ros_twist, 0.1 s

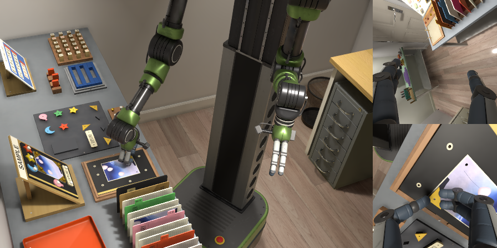R 419 -196 9, -6 -2 -100, 96 27 -6, 15, tips 0 -17 130, 12 15 130, -12 15 130. L 404 374 340, 69 32 -65, -59 -28 -76, 126, tips 0 75 145, 12 -74 147, -12 -74 147. Base. Camera 1414 688 1434, -62 -40 -68, -60 80 8

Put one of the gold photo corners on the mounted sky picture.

right_twist: {linear: {x: 0.000, y: 0.000, z: 0.000}, angular: {x: 0.00, y: 0.00, z: 0.00}}
right_gripper: {position: 0.000}
right_thumb: {thumb_x: 0.000, thumb_y: 0.000, thumb_z: 0.000}
right_index: {index_x: 0.000, index_y: 0.000, index_z: 0.000}
right_middle: {middle_x: 0.000, middle_y: 0.000, middle_z: 0.000}
left_twist: {linear: {x: 0.000, y: 0.000, z: 0.000}, angular: {x: 0.00, y: 0.00, z: 0.00}}
left_gripper: {position: 0.126}
left_thumb: {thumb_x: 0.000, thumb_y: 0.000, thumb_z: 0.000}
left_index: {index_x: 0.000, index_y: 0.000, index_z: 0.000}
left_middle: {middle_x: 0.000, middle_y: 0.000, middle_z: 0.000}
cmd_vel: {linear: {x: 0.000, y: 0.000}, angular: {z: 0.00}}
